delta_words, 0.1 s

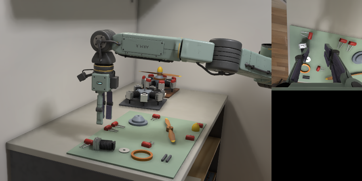R -91 345 1030, 0 100 1, 20 -1 98, 48. Base. Camera 442, 1 24 97, 100 -5 0

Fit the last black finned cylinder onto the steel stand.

R left 8 down 10 near 41 tipnear 1 ccw 4 B500500500
